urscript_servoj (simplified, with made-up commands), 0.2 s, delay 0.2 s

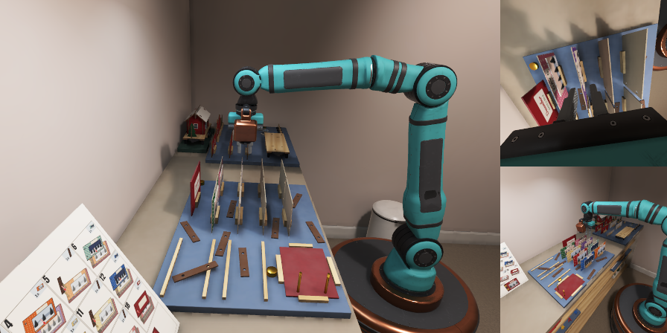R joints 97 6 91 0 83 -93, -22 -654 179, 0 1 -100, 8 100 1, 24. Base. Camera 970 -741 532, -92 10 -38, 9 99 5
servoj([1.6975, 0.1071, 1.5838, 0.0016, 1.4572, -1.6163])
rq_move(199)
set_base([0.000, 0.000, 0.0000])

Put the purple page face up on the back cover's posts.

servoj([1.6911, 0.1173, 1.6122, 0.0013, 1.4108, -1.6011])
set_base([0.000, 0.000, 0.0003])
